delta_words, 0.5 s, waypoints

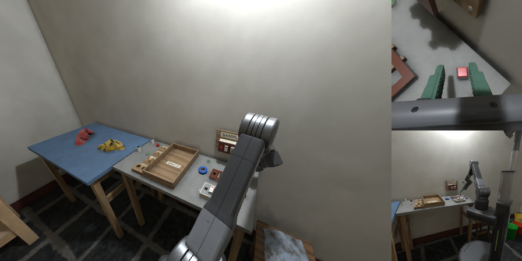R 345 639 693, -26 76 60, 92 0 40, 36. Base. Camera 720, 0 47 88, 100 0 0

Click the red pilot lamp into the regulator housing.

R right 4 down 42 away 13 tipaway 0 B500500500
